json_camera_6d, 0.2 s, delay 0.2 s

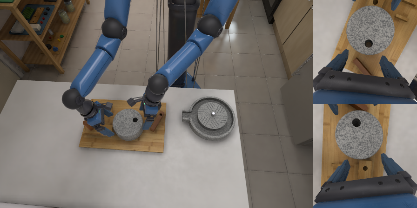R -210 90 855, 39 48 78, 18 80 -58, 94. L -55 62 864, -28 60 75, -17 -80 58, 94. Base. Camera 883, -3 -46 -89
{"right": {"position": [-0.210, 0.090, 0.855], "rotation": [0.903, -0.365, -0.225, 0.177, 0.796, -0.579], "gripper": 0.094}, "left": {"position": [-0.055, 0.062, 0.864], "rotation": [-0.945, -0.030, -0.326, -0.173, -0.798, 0.577], "gripper": 0.094}, "base": [0.000, 0.000, 0.000]}

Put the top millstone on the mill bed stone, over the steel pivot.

{"right": {"position": [-0.207, 0.102, 0.879], "rotation": [0.904, -0.363, -0.226, 0.175, 0.796, -0.580], "gripper": 0.094}, "left": {"position": [-0.058, 0.075, 0.888], "rotation": [-0.942, -0.035, -0.333, -0.175, -0.798, 0.577], "gripper": 0.094}, "base": [0.000, 0.000, 0.000]}
